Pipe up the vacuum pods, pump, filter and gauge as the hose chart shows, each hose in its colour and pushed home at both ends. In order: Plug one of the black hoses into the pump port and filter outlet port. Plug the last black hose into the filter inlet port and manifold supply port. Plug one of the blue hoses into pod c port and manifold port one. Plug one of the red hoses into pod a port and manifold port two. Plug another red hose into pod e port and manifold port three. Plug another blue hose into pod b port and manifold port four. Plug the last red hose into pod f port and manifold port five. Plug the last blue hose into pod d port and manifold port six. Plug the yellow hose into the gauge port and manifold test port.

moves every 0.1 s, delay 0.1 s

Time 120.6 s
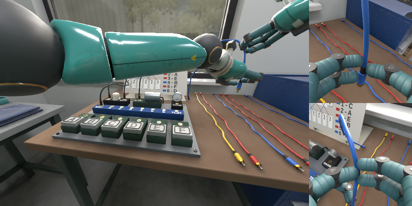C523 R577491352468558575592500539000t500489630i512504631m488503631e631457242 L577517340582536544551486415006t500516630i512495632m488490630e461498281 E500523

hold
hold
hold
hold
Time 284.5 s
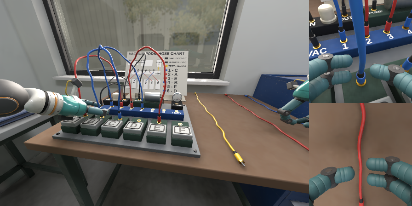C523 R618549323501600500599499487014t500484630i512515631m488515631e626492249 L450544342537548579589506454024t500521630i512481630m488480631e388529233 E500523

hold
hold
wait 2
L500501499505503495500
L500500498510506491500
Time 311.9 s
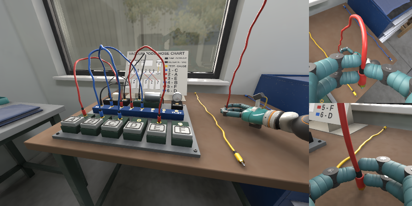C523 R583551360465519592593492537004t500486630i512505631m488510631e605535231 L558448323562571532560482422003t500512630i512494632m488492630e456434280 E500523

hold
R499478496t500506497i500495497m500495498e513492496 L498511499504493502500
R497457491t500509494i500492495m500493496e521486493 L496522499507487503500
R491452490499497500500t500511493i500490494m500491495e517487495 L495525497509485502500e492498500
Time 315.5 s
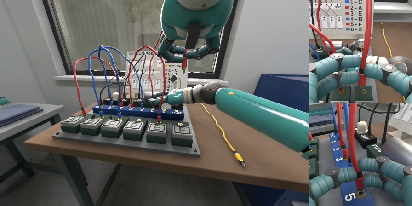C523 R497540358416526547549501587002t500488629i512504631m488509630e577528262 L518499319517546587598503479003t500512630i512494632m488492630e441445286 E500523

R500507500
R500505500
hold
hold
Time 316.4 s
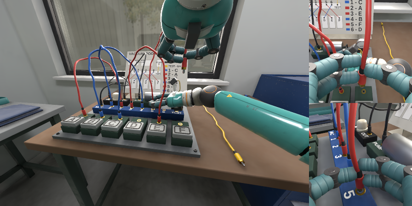C523 R497542358416526548549500587002t500488629i512504631m488509630e576529262 L518499319517546587598503479003t500512630i512494632m488492630e441445286 E500523

R500515500
R500517499m500489495
R501518499
R501515499
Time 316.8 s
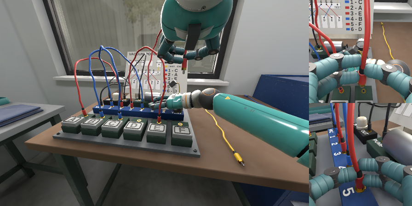C523 R497545358416526548549501587001t500488629i512504630m488509630e575530262 L518499319517546587598503479003t500512630i512494632m488492630e441445286 E500523

R501514499
R501511500
R501508500
R501507500
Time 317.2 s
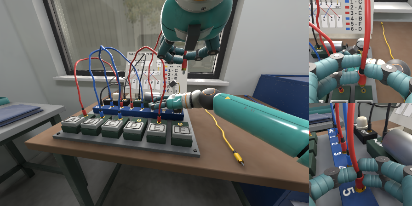C523 R497544358416526547549501587001t500488629i512504630m488509630e575529262 L518500319517546587598503479003t500512630i512494632m488492630e441445286 E500523

hold
hold
hold
R500503500
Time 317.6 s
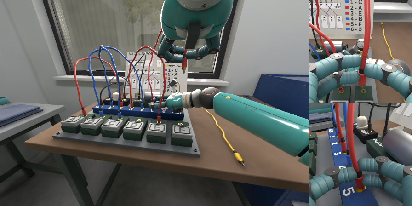C523 R497544358416527547549501587001t500488629i512504630m488509630e576529262 L518499319517546587598503479003t500512630i512494632m488492630e441445286 E500523

R500499500
R500499500500500501500
R500499500
Rt500509494i500495495m500494496
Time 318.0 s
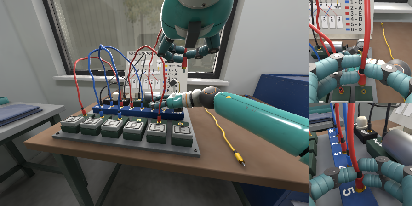C523 R497544358416526547549501587001t500488629i512504631m488509630e576529262 L518499319517546587598503479003t500512630i512494632m488492630e441445286 E500523

Rt500499499i500506499m500503499
Rt500493501i500514500m500509500
Rt500492501i500514500m500510500
Rt500492502i500511501m500508501
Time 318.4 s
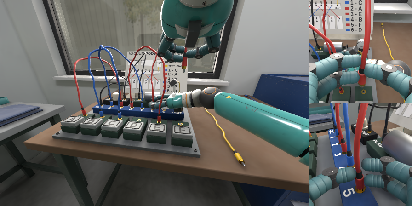C523 R497543358416526548549501587011t500484629i512512630m488514630e576529261 L518498319517545587598503479003t500512630i512494632m488492630e441445286 E500523

Rt500497500i500505500
Rm500501500
hold
R500501500
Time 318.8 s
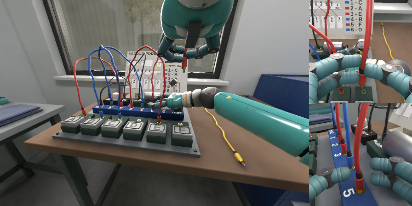C523 R497544358416526547549501587023t500479629i512519630m488519630e576529261 L518499319517545587598503479003t500512630i512494632m488492630e441445286 E500523

hold
hold
hold
hold
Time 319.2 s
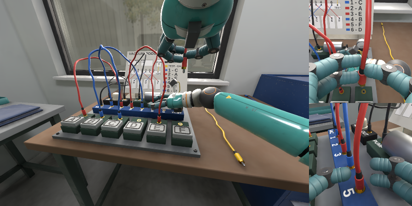C523 R497544358416526547549501587023t500480629i512519630m488519630e576529262 L518499319517545587598503479003t500512630i512494632m488492630e441445286 E500523

hold
R513495493
R526490486
R532484483e530503484
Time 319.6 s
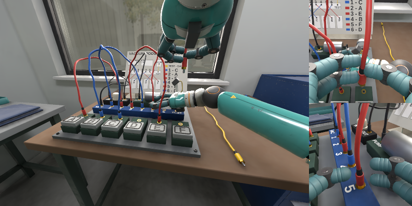C523 R501542356416526548549501587022t500480629i512519630m488519630e578530260 L518499319517546587598503479003t500512630i512494632m488492630e441445286 E500523

R532479482499500500500e530500484
R534477482498501499500
R537475483497502498500t500504500i500496500m500496500
R540477483495504497500t500504498i500498499m500498499
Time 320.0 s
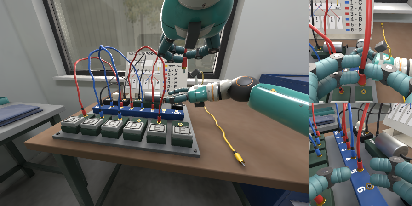C523 R515533348417528548551502586022t500480629i512519630m488519630e592529254 L518499319517545587598503479003t500512630i512494632m488492630e441445286 E500523

R543479484492507496500t500503500i500497500m500497500 L500503501501500500500
R546483485490509495500t500503499i500498499m500498499 L503519505505500500500
R547486485488510493500t500507496i500494497m500494497 L506537509509500499500
R548489486487511493500t500500499i500499500m500499500e532476485 L507544511511500499500
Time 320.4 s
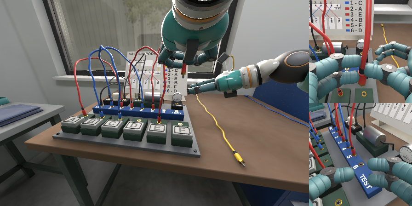C523 R535525341425540553561508579015t500484628i512516630m488516630e610522247 L519505320518541589598504479003t500512630i512494632m488492630e442448286 E500523

R549488487487511493500t500504498i500496499m500496499e528475485 L507542511511500499500e528524502
R549488486487511493500t500496503i500502502m500502502 L506540509509501499500e532514498
R549488486487511492500 L506536509508501499500e533509495
R548490486487512492500 L504534509505500499500e531508494
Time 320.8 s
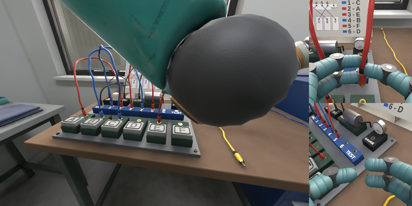C523 R556519335440557556574515565010t500486628i512514629m488513629e623510240 L522522325519528594598505479003t500512630i512494632m488492630e453459288 E500523

R549489487487512493500t500499501 L503530508e527508494
R549491487486512493500 L502528507501500500500e520510495
R548492487487511493500 L501524507e515511496
R548495489487511493500 L500514504e508507498
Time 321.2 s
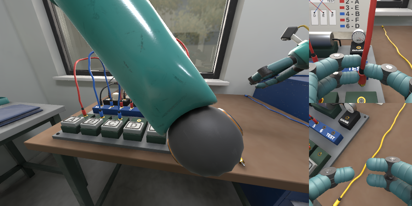C523 R577516329456573552586518547014t500484629i512515630m488515630e632497234 L523535328519523595598505479003t500512630i512494632m488492630e465463285 E500523

R549501490486511493500 L500506501
R549505492486511493500
R549510493486511493500
R548513495485511494500
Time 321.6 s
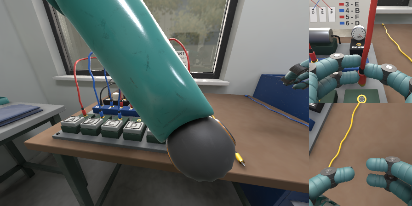C523 R599517325472586542594516529014t500484629i512515630m488515630e636486231 L523537329519524595598505479003t500512630i512494632m488492630e467465285 E500523

R549515495485511494500
R549516495486511494500
R549516495486512494500
R548515496486512494500
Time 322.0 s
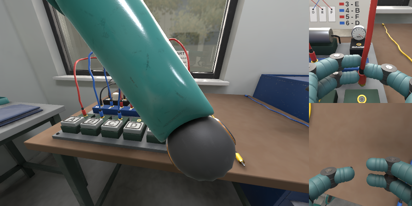C523 R621523322485596526599513509014t500484629i512515630m488515630e635482233 L523537329519524595598505479003t500512630i512494632m488492630e467465285 E500523

R547516496486511493500
R543519496487510494500
R537522497489508495500
R529526498492506496500
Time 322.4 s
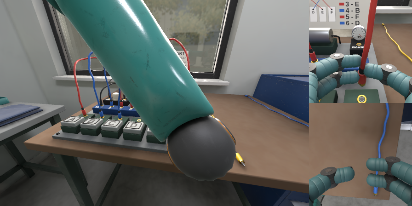C523 R641531320495600507599505491014t500484629i512515630m488515630e632482241 L523537329519524595598505479003t500512630i512494632m488492630e467465285 E500523

R521530499494505496500
R512536499
R505536500499501499500
R502523499
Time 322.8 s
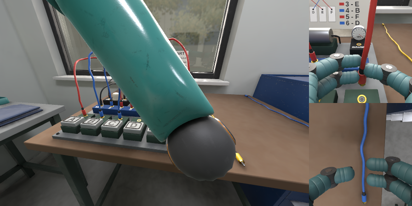C523 R649545319499600500599501485014t500484629i512515630m488515630e628486247 L523537329519524595598505479003t500512630i512494632m488492630e467465285 E500523

R500508500
R500501500500500499500
hold
L500501500499499500500
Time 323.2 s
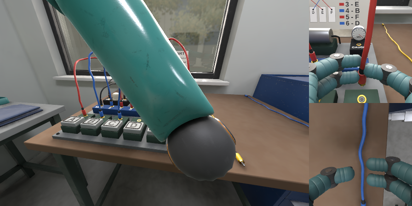C523 R649549319500600500599500484014t500484629i512515630m488515630e628488248 L523537329519524595598505479003t500512630i512494632m488492630e467465285 E500523

L500505499497497501500
L500509498495495501500
L500511497495493501500
L499510497495494501500
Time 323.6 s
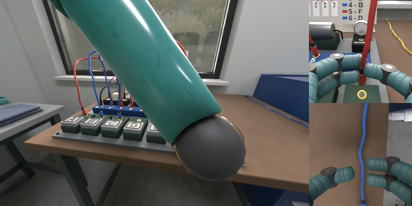C523 R649549319500600500599500485014t500484629i512515630m488515630e628488248 L523540329513529595599505484003t500512630i512494632m488492630e468466284 E500523

L500508498497497501500
L500506500498499501500
L500507500
L500507500
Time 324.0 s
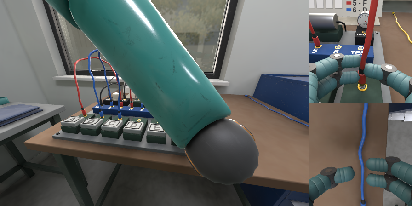C523 R649549319500600500599500485014t500484629i512515630m488515630e628488248 L523543328509533594599507489003t500512630i512494632m488492630e469468284 E500523

L500505500
L499504500500500500500
L499503500
hold
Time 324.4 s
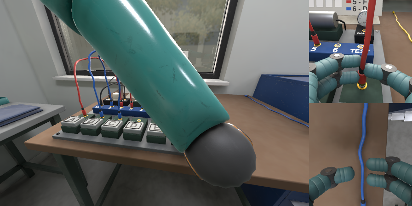C523 R649549319500600500599500485014t500484629i512515630m488515630e628488248 L523545328509532594599506489003t500512630i512494632m488492630e469470284 E500523

hold
hold
hold
L499506500t500487492i500513492m500510495
L499509499t500486491m500511494
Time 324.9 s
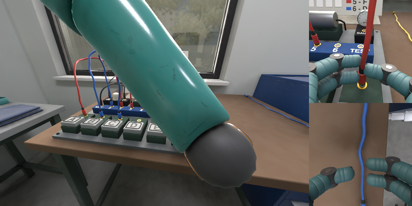C523 R649549319500600500599500485014t500484629i512515630m488515630e627488248 L523545328509532594599506489003t500512630i512494632m488492630e469470284 E500523

L499513499i500514492
R500500501 L499515499500500501500
L499517499i500513492
L498516499
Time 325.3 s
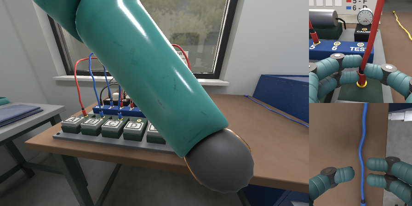C523 R649549319500600500599500485014t500484629i512515630m488515630e627489248 L523547328509531595599506489002t500512629i512494632m488491630e470472284 E500523

L498516499
hold
L498512499
L498509499
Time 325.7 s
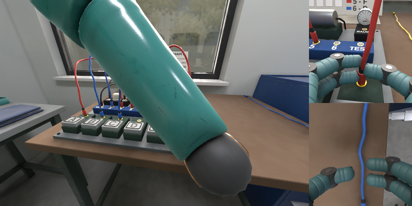C523 R649549319500600499599500485014t500484629i512515630m488515630e627489248 L524547329509530595599506489002t500512629i512494632m488491630e470473284 E500523

L498508499
hold
hold
hold
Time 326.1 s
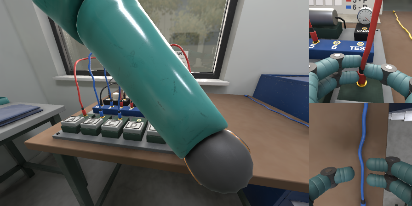C523 R649549319500600499599500484014t500484629i512515630m488515630e627488248 L523547328509531595599506489002t500512629i512494632m488491630e470472284 E500523

L499504499
L500500500499500500500
L500500500
L500500500501500500500
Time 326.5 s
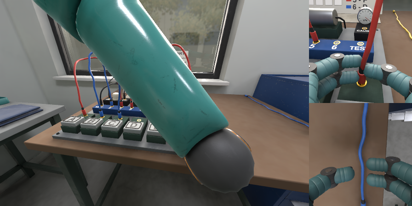C523 R649549319500600500599500485014t500484629i512515630m488515630e628488248 L523546328509532594599506489002t500512629i512494632m488491630e469472284 E500523

Lt500491494i500507495m500506496
Lt500500498i500496498m500497499
Lt500507500i500488499m500491500
Lt500508500i500487499m500489500
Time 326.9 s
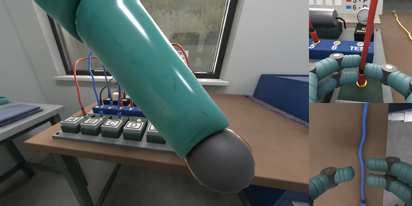C523 R649548319500600500599500485014t500484629i512515630m488515630e628488248 L523546328509532594599506489004t500512629i512493632m488491630e469472284 E500523

Lt500509502m500491501
Lt500504500i500495500m500496500
Lt500501500i500499500m500499500
Lt500499500
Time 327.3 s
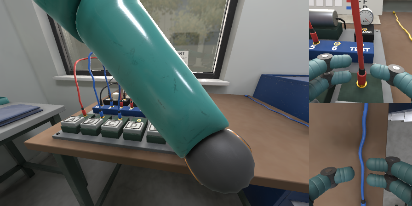C523 R649548319500600500599500485014t500484629i512515630m488515630e628488248 L523546328509531595599506489023t500521630i512481631m488481630e470472284 E500523

hold
hold
hold
hold
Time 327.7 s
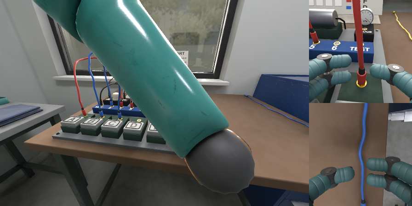C523 R649549319500600500599500485014t500484629i512515630m488515630e628488248 L523546328509531595599506489023t500520630i512481631m488481630e470472284 E500523

hold
L500501500
hold
hold
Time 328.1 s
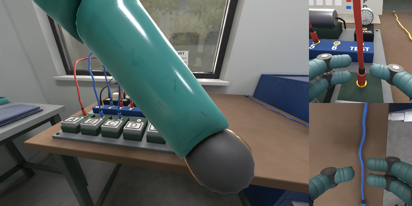C523 R649549319500600500599500485014t500484629i512515630m488515630e628488248 L523546328509531595599506489022t500520630i512481631m488481630e470472284 E500523

L500501500
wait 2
R500509500500499500500 L499496491
R500519499500496500500 L498490478
R500524499500495500500 L498482473e509479496
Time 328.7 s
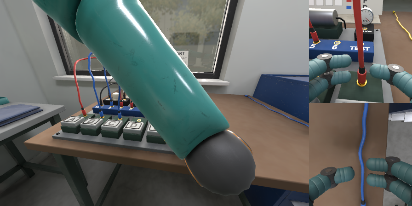C523 R649550319500600500599500485014t500484629i512515630m488515630e627489248 L523546327509532594599506489022t500520630i512481631m488481630e470471284 E500523

R501521500 L499474475e513468494
R501517500501498500500 L500467479499498500500e507465495
R500515499 L500463483496497500500
R500510500 L501458487494495500500
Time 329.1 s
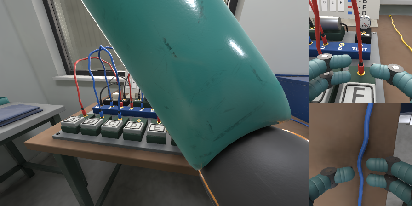C523 R649559319500600500600500490014t500484629i512515630m488515630e626493248 L522536316508532594599506490022t500520630i512481631m488481630e473460282 E500523

R500507500t500502500i500499500m500499500 L502458489492493499500
R500504500t500505500i500495500m500496500 L503460491489491499500
L503462491487490499500
Rt500504501m500496501 L504463492486490499500
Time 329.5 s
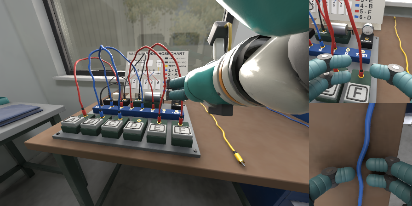C523 R649562319500600501600500491011t500486629i512514630m488514630e625494249 L523518311500543590600504499022t500520630i512481631m488481630e469446281 E500523

Rt500503501i500496501m500496501 L504463494486490499500
Rt500503501i500496501m500496501 L503461498489491499500
Rt500503500i500496500m500495500 L501459502491493500500
Rt500504500i500495500m500495500 L500455507494496500500
